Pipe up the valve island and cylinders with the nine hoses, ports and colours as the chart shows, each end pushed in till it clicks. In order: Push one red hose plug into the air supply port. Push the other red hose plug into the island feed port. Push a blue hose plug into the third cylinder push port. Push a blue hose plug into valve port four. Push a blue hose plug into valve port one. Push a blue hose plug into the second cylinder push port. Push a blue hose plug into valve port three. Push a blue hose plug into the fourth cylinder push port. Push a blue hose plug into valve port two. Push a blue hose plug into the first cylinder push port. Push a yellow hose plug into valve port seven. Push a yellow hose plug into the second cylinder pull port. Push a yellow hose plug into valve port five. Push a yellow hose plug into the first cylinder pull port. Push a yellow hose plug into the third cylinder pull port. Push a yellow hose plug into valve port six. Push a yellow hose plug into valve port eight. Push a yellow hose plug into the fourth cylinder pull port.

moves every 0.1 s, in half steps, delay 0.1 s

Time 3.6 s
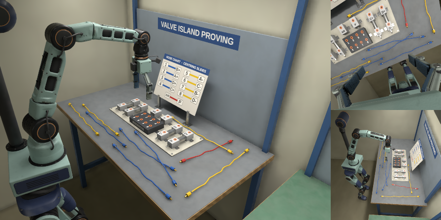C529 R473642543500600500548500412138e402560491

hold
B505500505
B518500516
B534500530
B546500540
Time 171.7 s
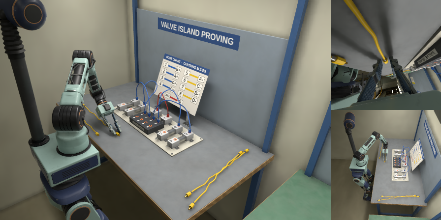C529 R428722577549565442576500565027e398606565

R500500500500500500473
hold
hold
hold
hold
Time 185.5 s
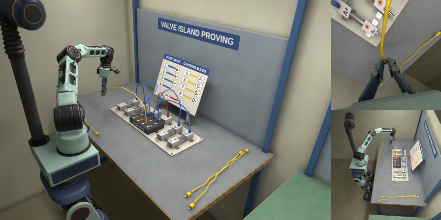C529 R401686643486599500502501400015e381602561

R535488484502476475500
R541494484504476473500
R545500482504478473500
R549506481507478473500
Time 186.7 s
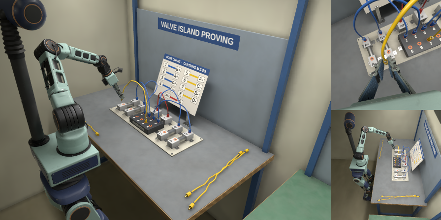C529 R432689632538589524553501415015e363590546

R553546520511484483500
R530548515508492491500
R510540507
R501528504
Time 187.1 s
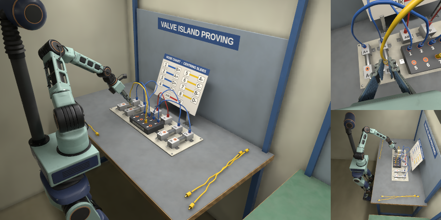C529 R443698634545582536563500422015e367593550

R500516503500500500500
hold
hold
R500500500
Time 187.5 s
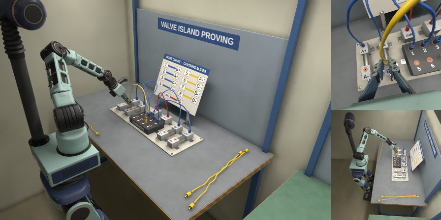C529 R443702635545582536563500422015e368595552

hold
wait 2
R499508499503500497500
R499514496506500497500
R497514497
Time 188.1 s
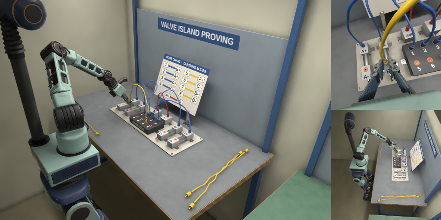C529 R443703635545581537563500422015e367595552

R501508499
R500508500
R500510500
R500516500
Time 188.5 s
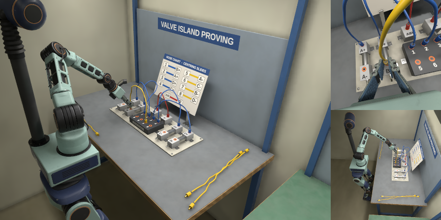C529 R443706635545580538563501422015e367596552

R500518500
hold
R500512500
hold
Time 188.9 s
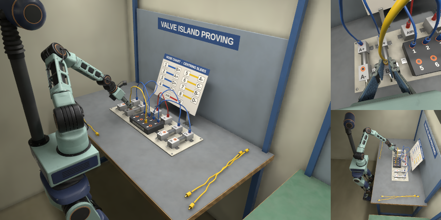C529 R443708634546580539563501422015e367597553

hold
R500514500497500503500
R499522499
R499528499
R499534499496500501500
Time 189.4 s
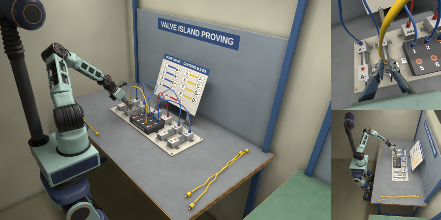C529 R443708634545580539563501422015e368597554

R499532499
hold
R497524497496498504500
hold
